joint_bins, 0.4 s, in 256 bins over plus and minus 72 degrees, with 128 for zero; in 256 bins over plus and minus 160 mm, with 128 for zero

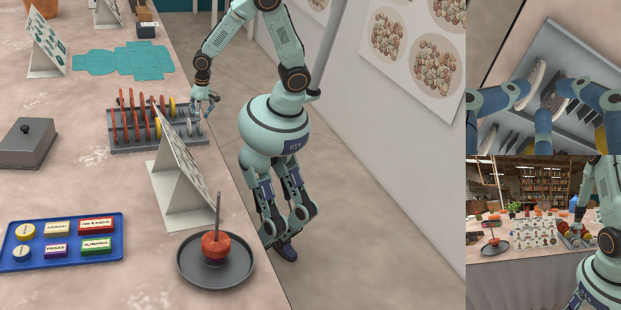R joints 118 24 128 15 31 -24, -209 -345 108, -2 -2 -100, -29 -96 2, 28, tips 0 -23 146, 19 11 147, -19 11 147. Torso joints 237. Base. Camera 1196 -1258 1060, -65 51 -56, 58 81 6

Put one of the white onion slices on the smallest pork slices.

134 131 125 128 130 126 51 128 128 128 128 128 128 128 128 128 128 128 128 128
